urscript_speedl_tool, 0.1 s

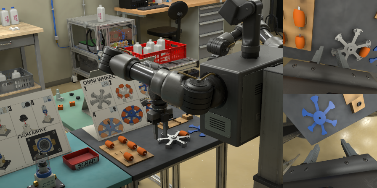R 330 745 1847, 0 100 0, -34 0 94, 70. L 46 793 1630, -1 100 1, 81 0 59, 42. Base. Camera 1697, -2 34 94, 100 5 0

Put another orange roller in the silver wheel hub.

speedl(in_tool([0.000, 0.000, 0.000, 0.00, 0.00, 0.00]), a=5) # right
rq_move(93) # right
speedl(in_tool([-0.010, -0.218, 0.003, 0.00, 0.00, 0.00]), a=5) # left
rq_move(157) # left
set_base([0.000, 0.000, 0.00])
